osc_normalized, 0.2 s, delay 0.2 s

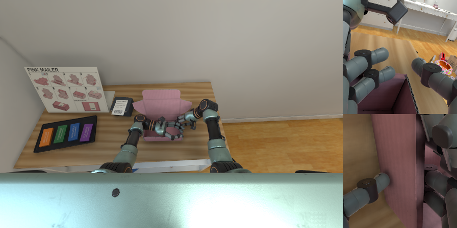R 470 -56 39, 1 54 -84, 0 84 54, 15, tips 0 -21 142, 12 12 144, -12 12 145. L 392 -54 95, -19 -97 -14, -96 15 21, 22, tips 0 22 146, 12 -21 146, -12 -13 144. Base. Head 0 60. Camera 113 1 771, 51 0 -86, 0 -100 0

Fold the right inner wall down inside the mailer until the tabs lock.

[0.004, -0.001, -0.003, 0.000, 0.000, 0.000, 0.78, 0.000, 0.000, 0.000, 0.000, 0.000, 0.000, 0.000, 0.000, 0.000, 0.005, -0.001, -0.002, 0.000, 0.000, 0.000, 0.44, 0.000, 0.000, 0.000, 0.000, 0.000, 0.000, 0.000, -0.008, 0.001, 0.000, 0.000, 0.000, 0.000, 0.000]
